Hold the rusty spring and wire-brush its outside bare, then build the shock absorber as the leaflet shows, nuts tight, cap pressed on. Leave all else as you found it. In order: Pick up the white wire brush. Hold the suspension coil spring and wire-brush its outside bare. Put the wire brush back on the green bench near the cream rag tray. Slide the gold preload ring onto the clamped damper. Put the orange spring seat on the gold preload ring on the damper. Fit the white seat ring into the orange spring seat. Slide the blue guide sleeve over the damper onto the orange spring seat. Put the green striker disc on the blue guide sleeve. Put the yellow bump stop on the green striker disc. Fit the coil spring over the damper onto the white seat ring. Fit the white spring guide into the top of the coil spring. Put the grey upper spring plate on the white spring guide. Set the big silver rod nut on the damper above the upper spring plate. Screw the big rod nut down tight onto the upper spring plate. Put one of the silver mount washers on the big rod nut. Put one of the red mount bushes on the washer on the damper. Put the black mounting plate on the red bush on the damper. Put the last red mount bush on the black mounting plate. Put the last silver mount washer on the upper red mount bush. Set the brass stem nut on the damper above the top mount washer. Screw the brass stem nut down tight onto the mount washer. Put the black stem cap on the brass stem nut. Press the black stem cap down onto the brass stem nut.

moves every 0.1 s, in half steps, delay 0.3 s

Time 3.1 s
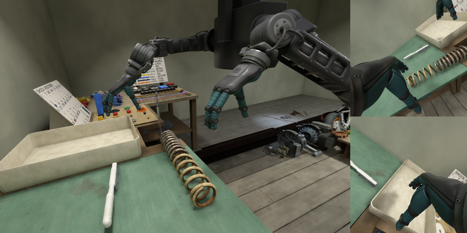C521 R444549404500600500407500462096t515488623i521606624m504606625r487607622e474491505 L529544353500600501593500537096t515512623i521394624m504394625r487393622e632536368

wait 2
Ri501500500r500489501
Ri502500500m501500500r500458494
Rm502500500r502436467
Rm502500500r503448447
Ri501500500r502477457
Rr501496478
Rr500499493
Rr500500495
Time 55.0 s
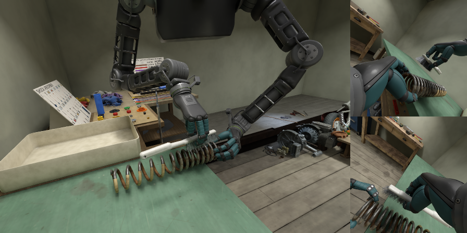C521 R510562359502600497538496407012t515532624i523559625m506559625r490543556e435526446 L525583379407521469470507595056t515489624i521421625m504416625r487420621e622510420

Rt502521492i499488495m500490496 L504500490524500510500
Rt503523491i498486495 L503500494514502506500
Rt503524491m500489495 L503500497507502501500
Rt503523491i497487495m499489495 L501500499503500500500
Rt502521493i498488496m499490496
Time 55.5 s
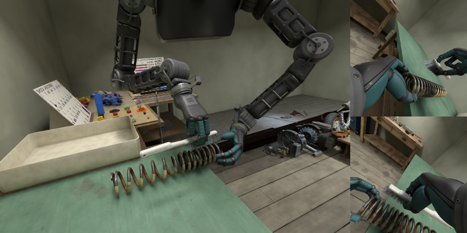C521 R510562359502600496537496407011t515533624i524559625m506559625r490543556e435526446 L526583376405518475471477593056t514489624i522421625m504416625r487420621e626507417

Rt502519493i498489496m499491496 Lt502483498i499507499r501502501
Rt502518494i498490496m499492496
R501500496t502516495i498491497m499493497 L501502499504500501500
R503502492t502515495 L501502496508500503500
R504502490 L503502494515500507500
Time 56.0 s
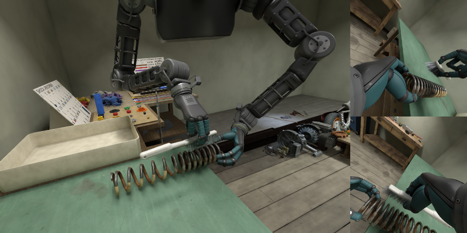C521 R510562359502600496537496407011t515533624i524559625m507559626r490543556e435526446 L527583375405518476472473592055t515489624i521421625m504416625r487420622e626506417

R504502493i499491497m500494497 L504502493521500510500
R503500497500502500500m500493497 L504502490525500512500
Rt502516495 L504504490525500509500
R500500500 L503502494518502507500t498483498r501503500
L503502497511500506500t498488499i499505500m500506499r501502500
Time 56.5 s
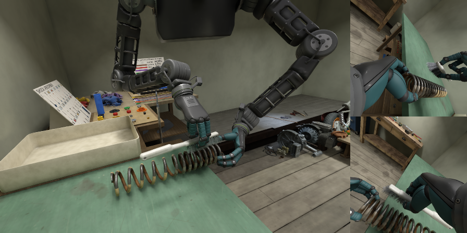C521 R511562357502600496537496407011t515532624i524559626m506559626r490543556e436526444 L527583374404515478473460588055t517489624i521421625m504416625r487420622e628504416

Lt499496500i500502500m500502500r500501500
Lt500501500i500499500m500499500r500499500
Lt500503500i500497500m500497500r500496500
Lt499505500i500495500m500495500r500494500
Lt498515500i500483500m500485500r500483499
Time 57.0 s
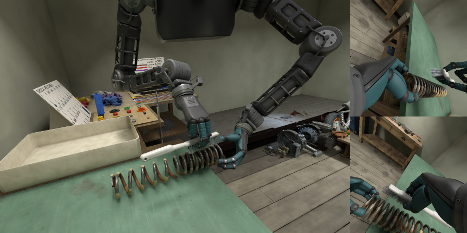C521 R511562357502600496537496407012t515532624i524559626m507559626r490543556e437526445 L528583373403513479476448582056t518489624i521420625m504416625r487420622e629502415

Lt498512500i500483499m501485499r500486499
Lt498507500i500488499m500492500r500491499
Li500499500m500501500
Lm500504501
Lm500503500
